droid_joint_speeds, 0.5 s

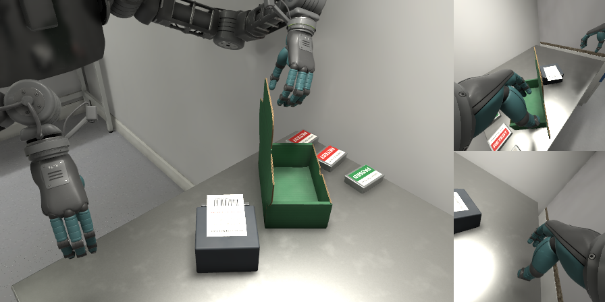R joints 84 44 -87 113 49 -86 84, 554 -149 136, 0 1 -100, 97 -25 0, 65, tips 15 8 125, 21 88 126, 4 87 125, -12 87 122. L joints 39 57 -13 96 89 -88 1, 534 347 221, -20 -31 -93, -89 45 4, 56, tips 15 -12 124, 21 -83 126, 4 -84 125, -12 -83 122. Torso joints 334. Camera 1042 -249 630, -60 53 -60, 65 76 0

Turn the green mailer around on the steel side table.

[0.01, 0.00, -0.01, 0.00, 0.00, 0.00, 0.00, 0.32, 0.000, 0.000, 0.000, 0.000, 0.000, 0.000, 0.000, 0.000, 0.000, 0.000, 0.000, 0.000, -0.09, -0.15, -0.02, -0.36, 0.16, -0.02, -0.49, 0.58, 0.000, -0.026, -0.002, 0.000, 0.019, -0.001, 0.000, 0.014, 0.000, 0.000, 0.013, 0.000, 0.000]
